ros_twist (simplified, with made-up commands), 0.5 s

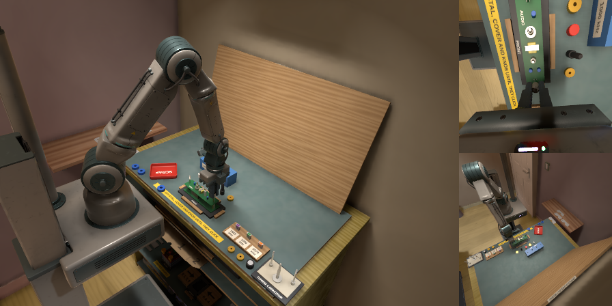R 416 -84 916, 0 0 -100, 100 3 0, 12. Base. Camera -179 -739 1700, 59 58 -56, 73 -68 7

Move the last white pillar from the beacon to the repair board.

twist: {linear: {x: 0.097, y: -0.043, z: 0.003}, angular: {x: 0.00, y: 0.00, z: 0.00}}
gripper: {position: 0.009}
cmd_vel: {linear: {x: 0.000, y: 0.000}, angular: {z: 0.000}}
